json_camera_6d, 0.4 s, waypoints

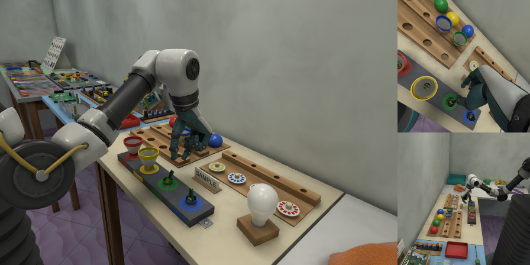R -45 57 606, -31 94 12, 63 10 77, 11, tips 15 26 124, 16 61 124, 6 43 73, -10 40 65, -21 39 59. Base. Camera 372, 4 -92 -39
{"arm": {"position": [-0.045, 0.057, 0.606], "rotation": [-0.714, -0.316, 0.624, 0.628, 0.103, 0.771], "gripper": 0.011, "thumb": [0.015, 0.026, 0.124], "index": [0.016, 0.061, 0.124], "middle": [0.006, 0.043, 0.073], "ring": [-0.010, 0.040, 0.065], "little": [-0.021, 0.039, 0.059]}, "base": [0.000, 0.000, 0.000]}

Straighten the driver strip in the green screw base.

{"arm": {"position": [-0.051, 0.075, 0.589], "rotation": [-0.698, -0.287, 0.656, 0.636, 0.175, 0.752], "gripper": 0.000, "thumb": [0.015, 0.034, 0.123], "index": [0.016, 0.058, 0.123], "middle": [0.006, 0.043, 0.072], "ring": [-0.010, 0.040, 0.064], "little": [-0.021, 0.039, 0.057]}, "base": [0.000, 0.000, 0.000]}
